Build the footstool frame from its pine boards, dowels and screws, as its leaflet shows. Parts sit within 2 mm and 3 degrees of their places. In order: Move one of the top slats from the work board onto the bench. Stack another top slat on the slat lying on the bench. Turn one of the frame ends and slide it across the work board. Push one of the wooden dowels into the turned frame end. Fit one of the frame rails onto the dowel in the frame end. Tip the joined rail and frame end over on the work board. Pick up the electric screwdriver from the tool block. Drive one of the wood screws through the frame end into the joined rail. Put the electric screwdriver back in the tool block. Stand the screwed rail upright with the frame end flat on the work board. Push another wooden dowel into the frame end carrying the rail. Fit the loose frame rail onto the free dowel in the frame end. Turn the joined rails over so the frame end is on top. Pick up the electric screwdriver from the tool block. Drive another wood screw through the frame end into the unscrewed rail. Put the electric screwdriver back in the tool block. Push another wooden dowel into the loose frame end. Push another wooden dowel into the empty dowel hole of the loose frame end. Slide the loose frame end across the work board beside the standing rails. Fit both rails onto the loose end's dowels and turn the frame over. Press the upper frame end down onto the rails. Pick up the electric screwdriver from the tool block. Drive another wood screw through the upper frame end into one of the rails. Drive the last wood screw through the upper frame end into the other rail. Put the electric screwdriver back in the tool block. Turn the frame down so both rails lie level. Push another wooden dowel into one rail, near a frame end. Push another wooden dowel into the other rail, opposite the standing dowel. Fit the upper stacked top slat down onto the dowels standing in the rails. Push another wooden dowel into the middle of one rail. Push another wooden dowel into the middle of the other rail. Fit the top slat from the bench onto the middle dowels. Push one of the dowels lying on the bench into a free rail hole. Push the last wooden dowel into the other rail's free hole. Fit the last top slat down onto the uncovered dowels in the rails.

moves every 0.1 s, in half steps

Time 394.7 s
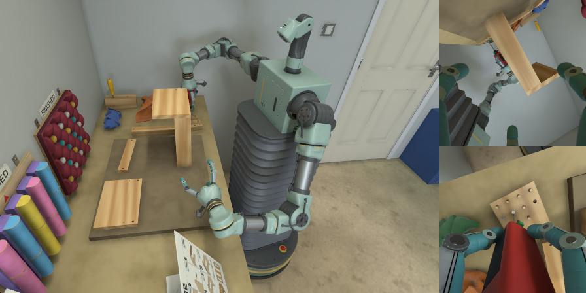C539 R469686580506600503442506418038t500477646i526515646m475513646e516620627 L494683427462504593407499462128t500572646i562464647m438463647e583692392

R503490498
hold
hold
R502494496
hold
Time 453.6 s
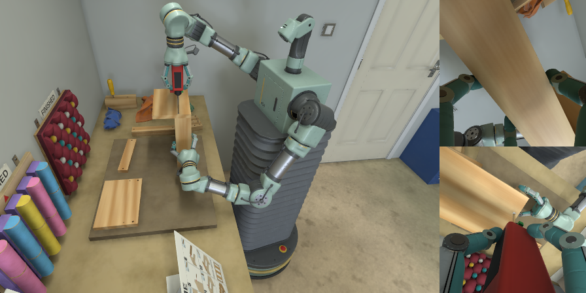C539 R467613480500600501518501402038t500477646i527515646m476514645e478576545 L475684479483500598402500483082t500556647i538473646m462474647e555696419

R500522500
hold
hold
hold
R503522500
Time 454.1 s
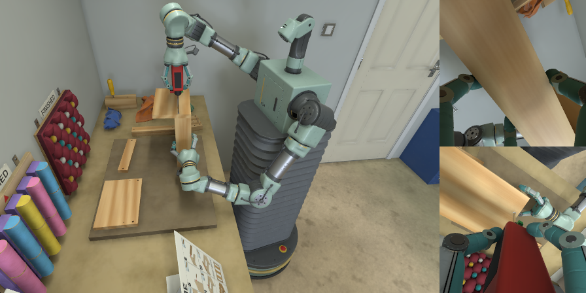C539 R467613480500600501519501402038t500477646i528513646m477514645e477576545 L475684479483500599401500483083t500556647i539473646m462473647e555696419

hold
hold
hold
R502522499502504496500
hold
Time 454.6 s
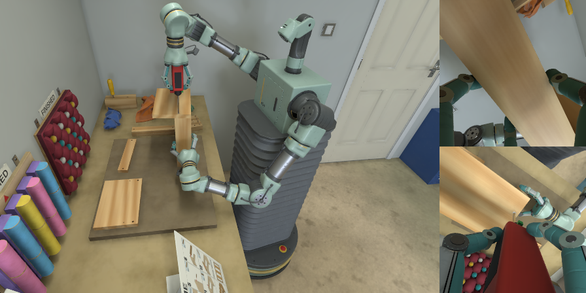C539 R467613480500600501519501402038t500477646i528513646m477514645e478576545 L475684479483500599401500483083t500556647i539473646m462473647e554696419

hold
hold
hold
R502504499 Lt500494500
R500488500 Lt500498501i504501501m495501501
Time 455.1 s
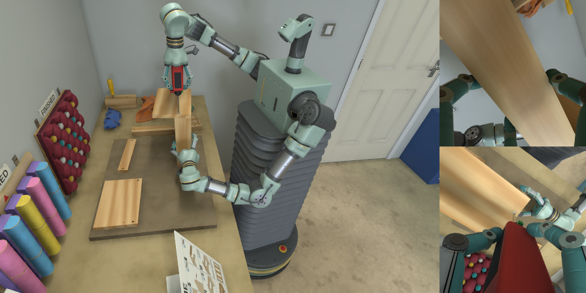C539 R467613480500600502519502402038t500477646i528514646m477514645e478575545 L475684479483500599401500483084t500555647i539473646m462473647e554696419

R500470500500508497500 Lt500507501i514496501m486496501
R502454509498512501500 Lt500515500i521492500m479491500
R504446535493520511500 Lt500516499i521492499m479492499
R502446564489528519500 Lt500510499i515494499m487494499
R498454605482534526500i455475464 Li506497499m494498499
